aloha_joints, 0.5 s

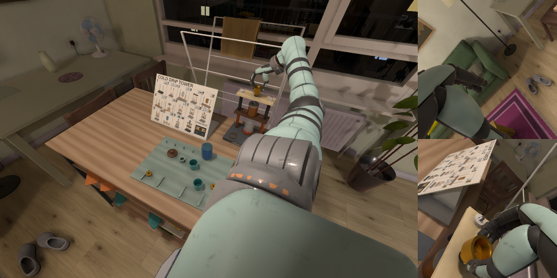R joints -19 70 63 50 105 -101 -17, 153 -808 304, -1 0 -100, 97 -26 -1, 30, tips 12 17 105, 20 59 105, 5 60 105. L joints 81 86 -47 106 118 -103 73, 461 317 527, 0 0 -100, -100 0 0, 81, tips 13 10 103, 18 -89 104, 3 -90 105. Torso joints 424. Base. Head -63 46. Camera 30 -74 698, 31 -62 -72, -89 -46 0
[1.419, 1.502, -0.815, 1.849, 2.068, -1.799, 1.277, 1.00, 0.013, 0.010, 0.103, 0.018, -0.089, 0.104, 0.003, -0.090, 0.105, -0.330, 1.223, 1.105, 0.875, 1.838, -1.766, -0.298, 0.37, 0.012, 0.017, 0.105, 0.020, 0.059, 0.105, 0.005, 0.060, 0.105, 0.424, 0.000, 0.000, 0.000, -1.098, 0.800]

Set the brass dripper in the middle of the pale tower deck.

[1.419, 1.503, -0.815, 1.849, 2.068, -1.798, 1.277, 1.00, 0.013, 0.010, 0.103, 0.018, -0.089, 0.104, 0.003, -0.090, 0.105, -0.337, 1.204, 1.100, 0.912, 1.806, -1.737, -0.306, 0.19, 0.013, 0.026, 0.103, 0.020, 0.053, 0.104, 0.005, 0.055, 0.104, 0.424, 0.000, 0.000, 0.000, -1.096, 0.799]
